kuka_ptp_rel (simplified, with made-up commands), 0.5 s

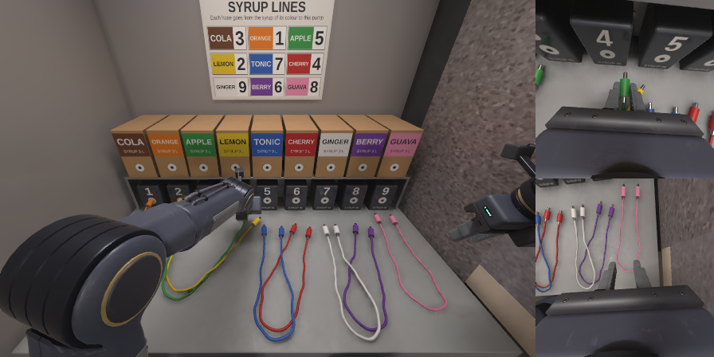R joints -22 -20 -20 87 -26 86 -6, 341 -387 218, 42 0 -91, 0 -100 0, 30. L joints -52 34 -39 89 -17 32 28, 600 73 59, 64 -1 -77, -2 -100 0, 17. Torso joints 336. Base. Head 0 31. Camera 61 -1 514, 86 0 -52, 0 -100 0

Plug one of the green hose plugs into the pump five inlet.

L: PTP_REL {A1 -2.29, A2 9.58, A3 -0.06, A4 -10.51, A5 3.40, A6 4.58, A7 4.23}
L: GRIP(0.0)
